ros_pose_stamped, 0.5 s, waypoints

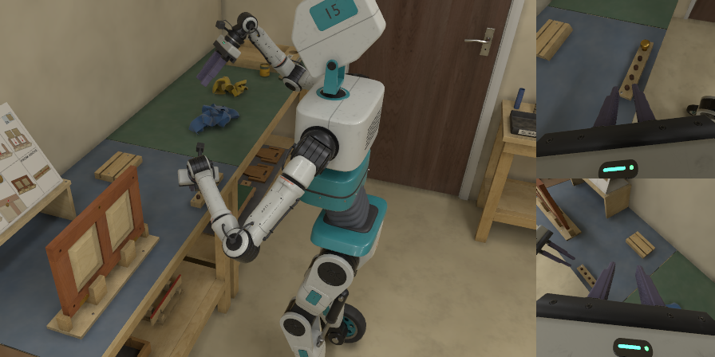R 596 -131 380, 47 48 -74, 72 -70 1, 44. L 486 127 101, 37 -55 -75, -83 -56 0, 28. Base. Camera -330 1467 1194, 32 -77 -56, -92 -40 2
right_pose: {position: {x: 0.5959, y: -0.1305, z: 0.3804}, orientation: {x: -0.859, y: -0.365, z: -0.331, w: 0.137}}
right_gripper: {position: 0.0437}
left_pose: {position: {x: 0.4864, y: 0.1274, z: 0.1005}, orientation: {x: 0.824, y: -0.441, z: 0.314, w: 0.167}}
left_gripper: {position: 0.0281}
base: {forward: 0.0000, left: 0.0000, turn_left: 0.000}

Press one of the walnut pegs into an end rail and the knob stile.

right_pose: {position: {x: 0.5961, y: -0.1302, z: 0.3805}, orientation: {x: -0.859, y: -0.365, z: -0.331, w: 0.137}}
left_pose: {position: {x: 0.4887, y: 0.1223, z: 0.0829}, orientation: {x: 0.825, y: -0.442, z: 0.311, w: 0.164}}
base: {forward: 0.0000, left: 0.0001, turn_left: 0.000}
